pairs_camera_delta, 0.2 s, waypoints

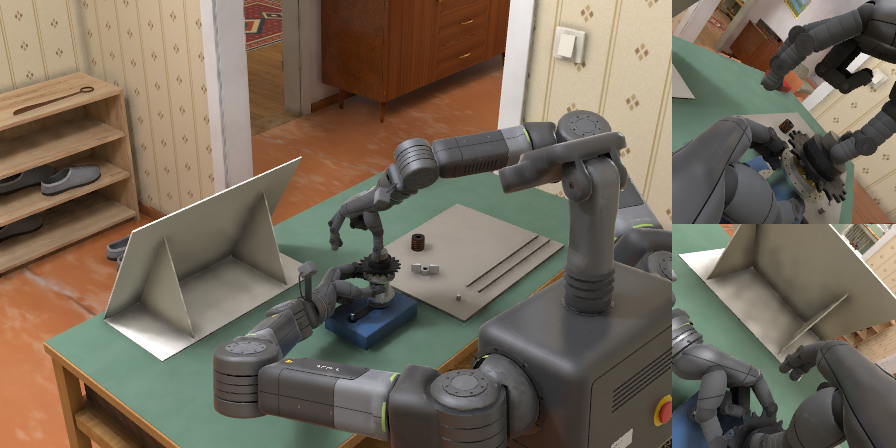R 44 46 1614, 0 88 48, -88 -23 42, 71, tips 21 8 126, 24 94 126, 7 94 126, -10 40 66, -22 39 60. L 77 114 1641, 96 0 30, 26 48 -84, 34, tips 15 -23 124, 24 -71 125, 7 -71 125, -10 -43 56, -22 -42 51. Base. Camera 991, 0 -87 -49

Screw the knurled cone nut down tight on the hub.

R: position x=-5 y=+3 z=+1 rotation rx=+0.5 ry=-1.3 rz=-0.8 grip=+20 thumb thumb_x=-28 thumb_y=-21 thumb_z=-8 index index_x=+0 index_y=+0 index_z=+0 middle middle_x=+0 middle_y=+0 middle_z=+0 ring ring_x=+0 ring_y=+0 ring_z=+0 little little_x=+0 little_y=+0 little_z=+0 | L: position x=+0 y=+2 z=+1 rotation rx=-0.1 ry=-0.1 rz=+0.2 grip=-15 thumb thumb_x=+1 thumb_y=-38 thumb_z=-15 index index_x=-2 index_y=+20 index_z=-6 middle middle_x=-1 middle_y=+16 middle_z=-5 ring ring_x=+0 ring_y=+0 ring_z=+0 little little_x=+1 little_y=+0 little_z=+0 | base forward=+0 left=+0 turn_left=+0.0
